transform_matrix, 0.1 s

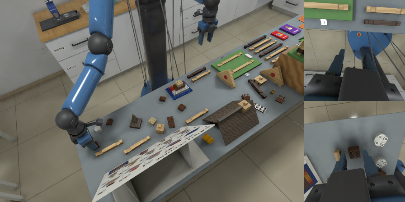R 450 -571 46, 0 0 -100, -98 -21 0, 43. L 165 213 151, 0 0 -100, 0 -100 0, 50. Base. Camera 864 -355 750, -58 15 -80, 39 92 -11
right matrix: 0.206 -0.979 -0.001 0.450 -0.979 -0.206 0.001 -0.571 -0.001 0.001 -1.000 0.046; gripper: 0.043
left matrix: 1.000 0.002 -0.001 0.165 0.002 -1.000 -0.001 0.213 -0.001 0.001 -1.000 0.151; gripper: 0.050
base: 0.000 0.000 0.000

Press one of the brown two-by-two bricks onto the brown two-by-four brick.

right matrix: 0.206 -0.979 0.001 0.450 -0.979 -0.206 -0.002 -0.570 0.002 -0.001 -1.000 0.046
